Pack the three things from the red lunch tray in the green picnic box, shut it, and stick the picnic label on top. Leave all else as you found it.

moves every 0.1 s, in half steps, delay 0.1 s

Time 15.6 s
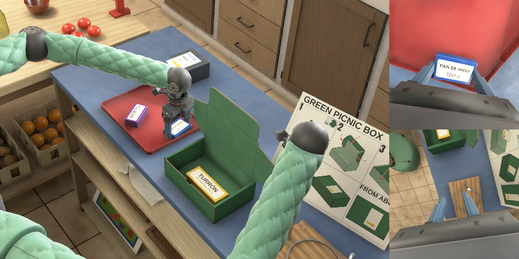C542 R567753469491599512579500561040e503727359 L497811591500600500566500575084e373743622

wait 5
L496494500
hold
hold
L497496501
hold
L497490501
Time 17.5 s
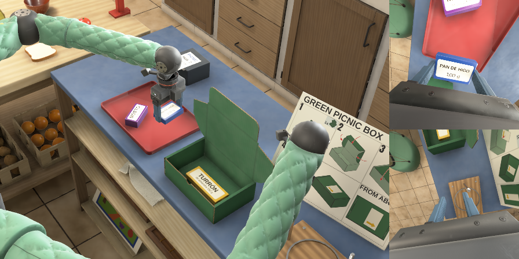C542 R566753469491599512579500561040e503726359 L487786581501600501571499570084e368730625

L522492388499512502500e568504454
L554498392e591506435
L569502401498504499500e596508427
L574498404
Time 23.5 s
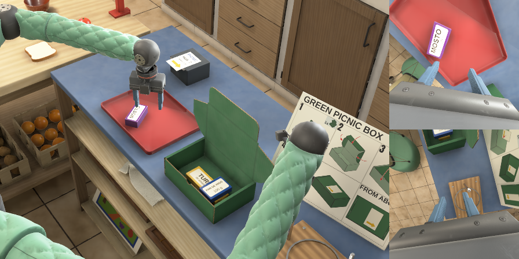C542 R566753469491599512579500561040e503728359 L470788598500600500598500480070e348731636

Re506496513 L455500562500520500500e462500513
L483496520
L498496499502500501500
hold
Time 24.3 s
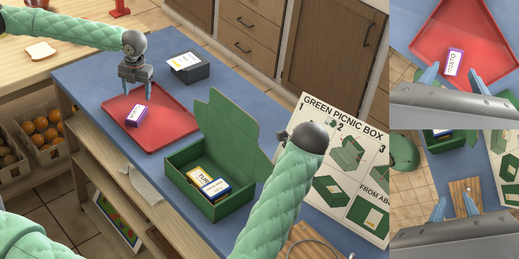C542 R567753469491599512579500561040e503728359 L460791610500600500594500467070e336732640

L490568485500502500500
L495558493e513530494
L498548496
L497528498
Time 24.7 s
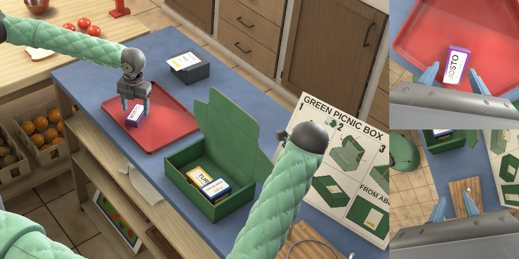C542 R567753469491599512579500561040e503727359 L459806607500600500594500466070e336740640

hold
hold
L498496499501500498460
L498496499500500500460
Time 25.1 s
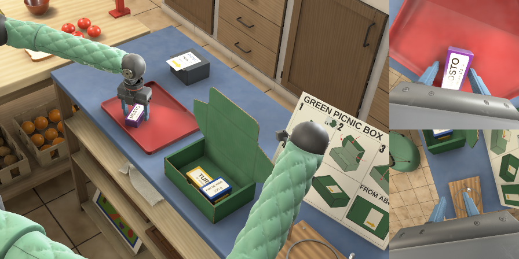C542 R567753469491599512579500561040e503727359 L459810607500600500594500466070e337742639

L497496501500500500460
L497496501500500500460
L497496501500500500490
L498496499498500499490
L498496499498500499490
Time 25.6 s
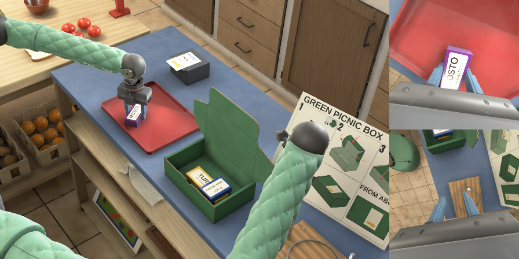C542 R567753469491599512579500561040e503727359 L459810607500600500594500466047e337742639

hold
hold
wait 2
L496458500
L498418499
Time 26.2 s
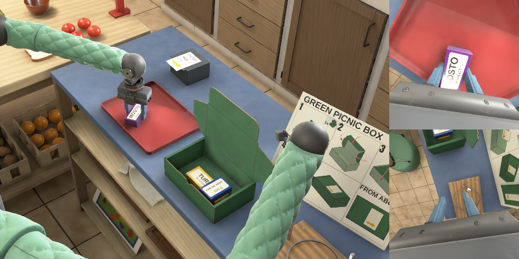C542 R567753469491599512579500561040e503727359 L459810607500600500594500466047e336742639

L503400490e521456496
Re506506513 L512406479500496500500e533456491
L532422454500482500500e556464484
Re509510517 L549448432500468500500
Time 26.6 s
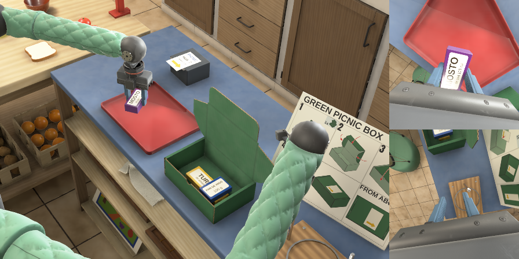C542 R566753468491599512579500561040e503727359 L461790604500600500595500469047e338733640

L565468417502462501500
L569486410500462500500
L567500405500462500500
L568496408501462498500
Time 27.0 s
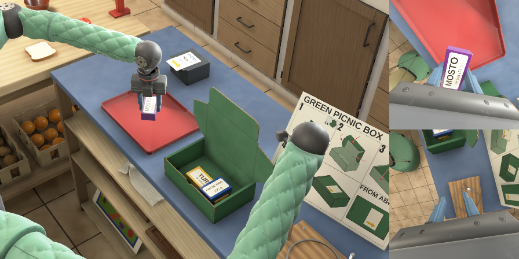C542 R567753469490599512579500561040e503728359 L475785586499600500600501495047e354729633

L569496406501462498500
L568496408499462497500e595508440
L568494408498464499500e594506434
L568494408500464500500e595502428
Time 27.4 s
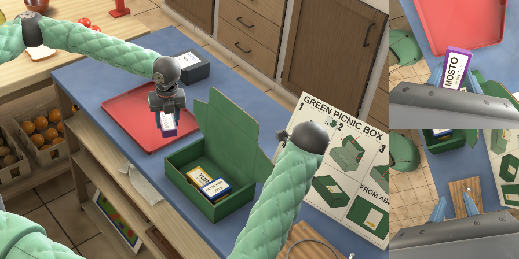C542 R567753469491599512579500561040e503728359 L490785566500600500597500524047e373730622

L568496408501462498500e594504423
L568496408501462498500e590508418
L569494406498462499500e587506414
L562496414501466498500
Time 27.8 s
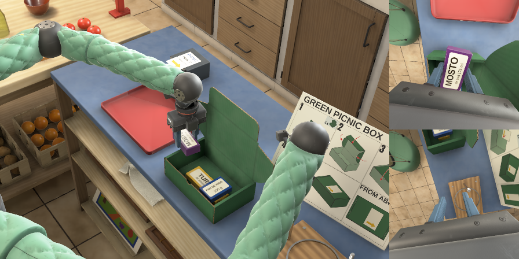C542 R567753469491599512579500561040e503728359 L506785546499600500587501550047e391729608

L537498445501478498500
hold
hold
L494496503
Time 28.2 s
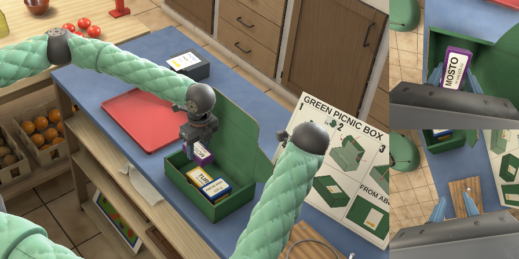C542 R567753469491599512579500561040e503728359 L513785536500600500579500561047e401729598

L498502499
L499532497500500500500
L499562497
L497574501
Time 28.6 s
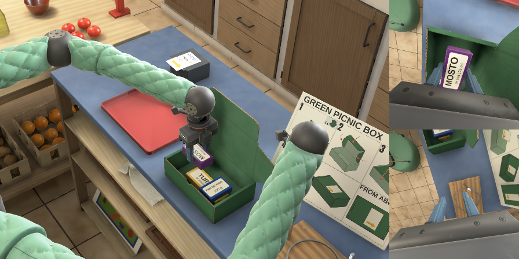C542 R567753468491599512579500561040e503728359 L513790536500600500579500561047e401731597

L495566501e508544486
L495552501e508532486
L496540500500500500515
L498520499
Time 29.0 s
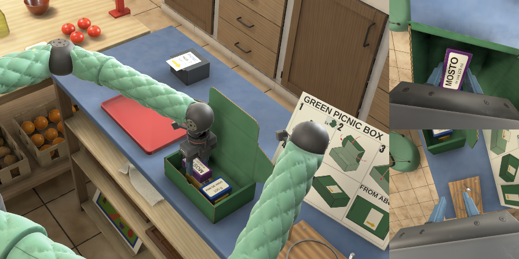C542 R567753469491599512579500561040e503727359 L513804537500600500579500561047e401739597

L498504499
hold
hold
hold
R490496550 L494454499
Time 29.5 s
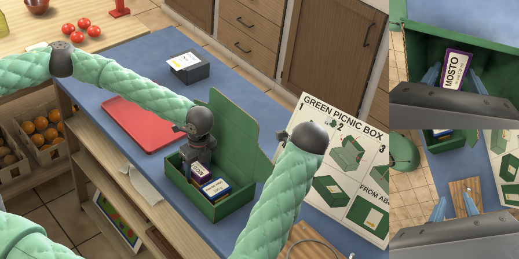C542 R567753469491599512579500561040e503727359 L513806536500600500579500561062e401741597

R485496598 L491412499499500497496
R481498623500500500500 L482394510498500496500e490454513
R481498623e528502563 L471398522493500496490e480460526
R481498623e544508607 L464396534490498494500e465466540
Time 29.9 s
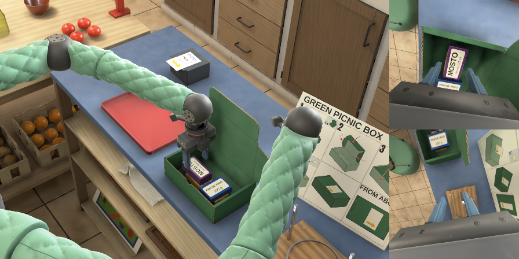C542 R565753485490599512579500561040e509728371 L511793537501600499579500561058e399734600

R485494609e538514606 L457404538487500490494e459482543
R488500572e526510575 L457400546485500489500e448482549
R496496523 L458406547485500489494
L471410553487500490500
